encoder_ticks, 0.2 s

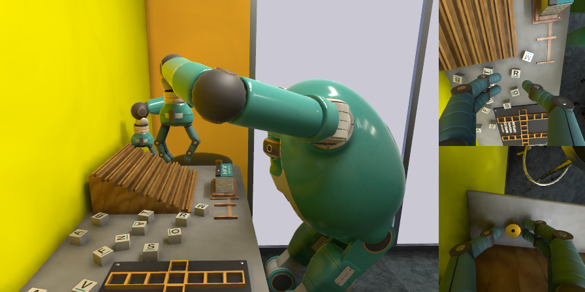R joints 106 64 -83 68 98 -80 -160, 625 -310 17, -1 0 -100, -99 -13 1, 35, tips 0 -27 145, 12 25 146, -12 25 146. L joints 120 65 -67 112 -72 98 -117, 445 131 182, 0 0 -100, -98 22 1, 35, tips 0 26 146, 12 -26 147, -12 -26 147. Torso joints 385. Base. Camera 378 946 414, -5 -97 -24, -100 6 -1
3253,2775,1100,2825,3166,1133,226,35,0,-27,145,12,25,146,-12,25,146,3411,2790,1280,3325,1224,3161,721,35,0,26,146,12,-26,147,-12,-26,147,385,0,0,2048

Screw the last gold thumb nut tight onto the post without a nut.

3260,2777,1091,2827,3171,1136,227,35,0,-27,145,12,25,146,-12,26,146,3413,2791,1281,3324,1226,3163,721,35,0,26,146,12,-26,147,-12,-26,147,384,0,0,2048
